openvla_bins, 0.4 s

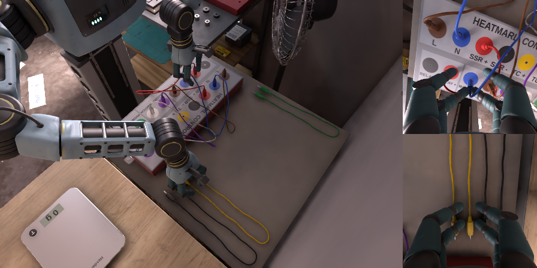R -30 140 761, 20 60 78, -64 68 -35, 19, tips 19 -17 131, 19 17 131, -19 17 131, -19 -17 131. L -38 -192 869, 10 48 87, -35 84 -42, 44, tips 19 30 131, 19 -30 131, -19 -8 126, -19 9 126. Base. Camera 751, -4 -49 -87

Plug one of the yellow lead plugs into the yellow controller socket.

126 128 133 128 128 128 43 128 128 128 128 128 128 128 128 128 128 128 128 128 128 128 128 128 128 99 128 128 128 128 128 128 128 128 128 128 128 128 128 128 128
